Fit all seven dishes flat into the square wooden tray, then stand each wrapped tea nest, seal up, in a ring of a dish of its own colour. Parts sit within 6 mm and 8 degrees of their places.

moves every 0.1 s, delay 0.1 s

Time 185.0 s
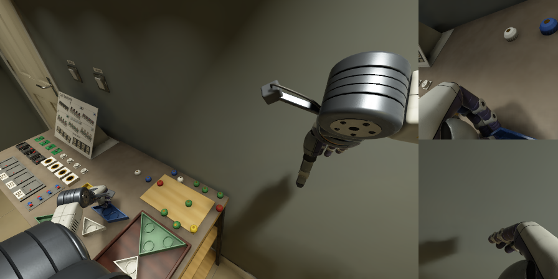C538 R548572316500600500559500580096t515488623i521606624m504606625r487607622l472604602e604522252 L382683364500600500521500402001t515461625i524446626m506446626r490459566l478461560e405630260

L500496500t503474489i497510495m499512493r500500497l501499498
L500490500t506460477i496517491m498519489
L500480500t507457473i495520489m498521487r500500497l501499497
L500472500t507459474i498521489r500500497
L503471494i500522488m498519488l500500498
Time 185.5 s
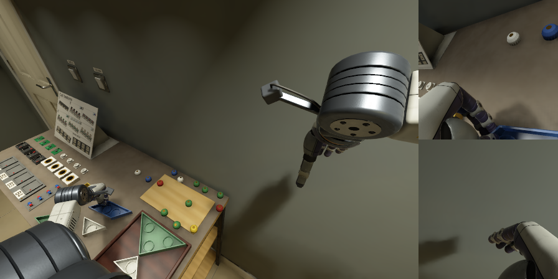C538 R548572316500600500559500580096t515488623i521606624m504606625r487607622l472604602e604522252 L383678364500600500521500402000t516459624i521446625m506448624r490459563l479460557e404630260

L507478484t505459474i497521489r500500497l500500498
L513486471r500500497l500500498
L517490460500500499500
L520492455r500499497l500499498
L522495453499501498500
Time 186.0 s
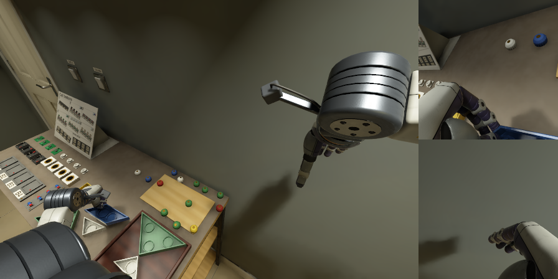C538 R548572316500600500559500580096t515488623i521606624m504606625r487607622l472604602e604522252 L388669351500600500521500402000t516459624i523446625m506448624r491459559l479460554e405629249

L522497453e502486452
L521499453499500498500t504459474m498519489r499499498l500499498e491474449
L521501454499500498500e497474451
L521502453499500498500e511480453
L522503453499500498500
